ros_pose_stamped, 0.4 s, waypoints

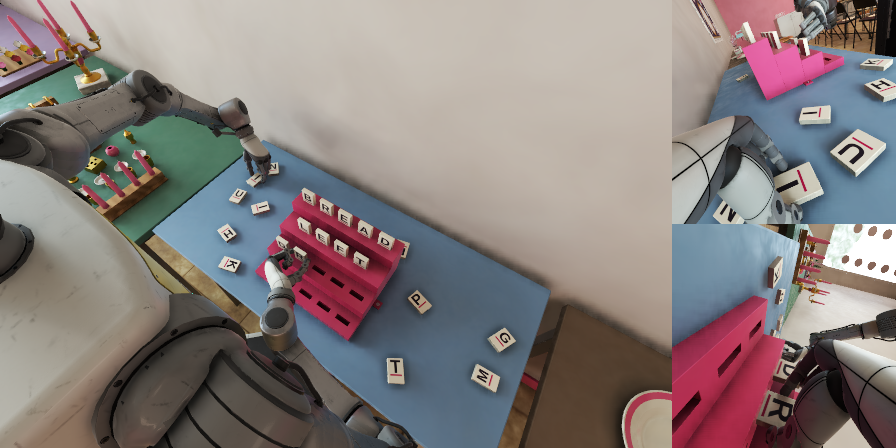R 382 18 91, 93 2 -37, 1 100 6, 25, tips 14 21 134, 16 76 136, 7 49 69, -11 46 61. L 577 386 19, -24 0 -97, 1 100 -1, 28, tips 13 -20 134, 17 -80 136, 7 -47 80, -11 -43 71. Base. Camera 133 -308 852, 44 33 -83, 58 -81 -2
right_pose: {position: {x: 0.3823, y: 0.0180, z: 0.0907}, orientation: {x: 0.020, y: 0.829, z: 0.023, w: 0.559}}
right_gripper: {position: 0.0246}
right_thumb: {thumb_x: 0.0138, thumb_y: 0.0212, thumb_z: 0.1338}
right_index: {index_x: 0.0163, index_y: 0.0755, index_z: 0.1356}
right_middle: {middle_x: 0.0071, middle_y: 0.0485, middle_z: 0.0687}
right_ring: {ring_x: -0.0112, ring_y: 0.0464, ring_z: 0.0608}
left_pose: {position: {x: 0.5772, y: 0.3864, z: 0.0188}, orientation: {x: -0.006, y: -0.992, z: 0.003, w: 0.122}}
left_gripper: {position: 0.0277}
left_thumb: {thumb_x: 0.0135, thumb_y: -0.0196, thumb_z: 0.1342}
left_index: {index_x: 0.0166, index_y: -0.0798, index_z: 0.1357}
left_middle: {middle_x: 0.0065, middle_y: -0.0471, middle_z: 0.0803}
left_ring: {ring_x: -0.0110, ring_y: -0.0435, ring_z: 0.0709}
base: {forward: 0.0000, left: 0.0000, turn_left: 0.000}

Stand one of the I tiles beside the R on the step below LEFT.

right_pose: {position: {x: 0.3714, y: 0.0183, z: 0.0931}, orientation: {x: 0.020, y: 0.829, z: 0.023, w: 0.559}}
right_gripper: {position: 0.0307}
right_thumb: {thumb_x: 0.0127, thumb_y: 0.0160, thumb_z: 0.1338}
right_index: {index_x: 0.0163, index_y: 0.0813, index_z: 0.1356}
right_middle: {middle_x: 0.0071, middle_y: 0.0480, middle_z: 0.0682}
right_ring: {ring_x: -0.0112, ring_y: 0.0458, ring_z: 0.0604}
left_pose: {position: {x: 0.5776, y: 0.3875, z: 0.0153}, orientation: {x: -0.005, y: -0.993, z: 0.002, w: 0.121}}
left_gripper: {position: 0.0069}
left_thumb: {thumb_x: 0.0142, thumb_y: -0.0281, thumb_z: 0.1333}
left_index: {index_x: 0.0176, index_y: -0.0668, index_z: 0.1339}
left_middle: {middle_x: 0.0065, middle_y: -0.0471, middle_z: 0.0783}
left_ring: {ring_x: -0.0110, ring_y: -0.0439, ring_z: 0.0702}
